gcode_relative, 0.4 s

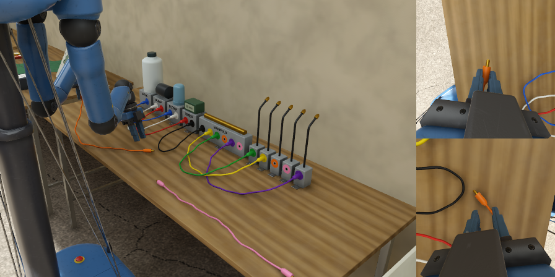R 390 27 68, 8 -33 -94, -97 -24 0, 28. L 332 465 155, 11 37 -92, 96 -28 0, 14. Base. Camera -427 -1394 822, 59 69 -43, 76 -65 0

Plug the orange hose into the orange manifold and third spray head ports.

T1 G91 G1 X2.9 Y-4.5 Z-0.3 A0.1 B0.0 C9.6 S27.7
T2 G91 G1 X0.0 Y0.0 Z0.0 A0.0 B0.0 C0.0 S0.0
